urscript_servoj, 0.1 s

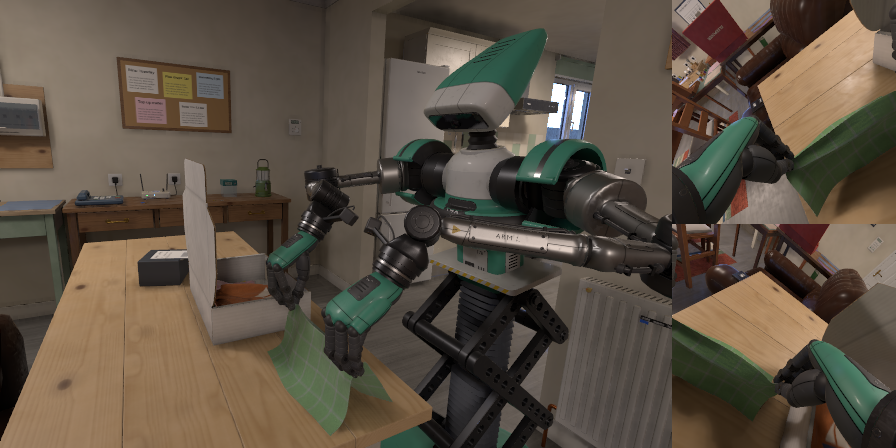R joints 89 28 -85 100 50 -77 75, 550 4 903, -4 8 -100, 100 3 -3, 0, tips 14 40 124, 22 50 126, 3 49 125, -13 47 121, -27 49 109. L joints 77 63 -71 111 57 -66 50, 549 217 900, -4 -7 -100, -100 4 3, 0, tips 14 -39 125, 21 -50 126, 5 -48 125, -13 -47 122, -27 -49 109. Torso joints 219. Base. Camera 806 636 1205, -47 -86 -21, -88 48 3
servoj([1.5611, 0.4859, -1.4863, 1.7470, 0.8690, -1.3384, 1.3040]) # right
rq_move(255) # right
set_thumb([0.014, 0.040, 0.124]) # right
set_index([0.022, 0.050, 0.126]) # right
set_middle([0.003, 0.049, 0.125]) # right
set_ring([-0.013, 0.047, 0.121]) # right
set_little([-0.027, 0.049, 0.109]) # right
servoj([1.3385, 1.0917, -1.2320, 1.9368, 1.0002, -1.1528, 0.8762]) # left
rq_move(255) # left
set_thumb([0.014, -0.039, 0.125]) # left
set_index([0.021, -0.050, 0.126]) # left
set_middle([0.005, -0.048, 0.125]) # left
set_ring([-0.013, -0.047, 0.122]) # left
set_little([-0.027, -0.049, 0.109]) # left
set_torso([0.219])
set_base([0.000, 0.000, 0.0000])

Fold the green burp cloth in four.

servoj([1.5874, 0.4903, -1.4554, 1.7615, 0.9128, -1.3808, 1.2860]) # right
set_thumb([0.020, 0.078, 0.103]) # right
set_index([0.018, 0.028, 0.114]) # right
set_middle([0.005, 0.040, 0.119]) # right
set_ring([-0.013, 0.047, 0.122]) # right
set_little([-0.027, 0.050, 0.109]) # right
servoj([1.3680, 1.1032, -1.2019, 1.9530, 1.0541, -1.2008, 0.8605]) # left
set_thumb([0.021, -0.078, 0.103]) # left
set_index([0.019, -0.027, 0.115]) # left
set_middle([0.005, -0.038, 0.119]) # left
set_ring([-0.013, -0.048, 0.122]) # left
set_base([0.000, 0.000, 0.0003])
